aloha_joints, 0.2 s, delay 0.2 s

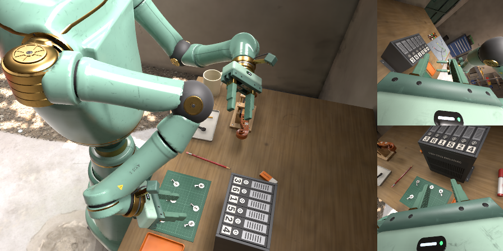R joints 86 -10 144 133 94 142 132, 324 -293 162, 71 36 -61, 49 -87 5, 52. L joints 36 4 -29 97 -129 84 -29, 453 -92 344, 3 -96 -29, -76 -21 61, 52. Torso joints 438. Camera 421 -656 882, -12 67 -73, 98 17 0
[0.633, 0.063, -0.505, 1.684, -2.247, 1.467, -0.512, 0.47, 1.509, -0.177, 2.518, 2.318, 1.635, 2.481, 2.303, 0.47, 0.438]

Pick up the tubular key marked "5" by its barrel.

[0.684, -0.028, -0.545, 1.488, -2.263, 1.457, -0.468, 0.44, 1.345, -0.266, 2.542, 2.054, 2.025, 2.110, 2.699, 0.47, 0.436]
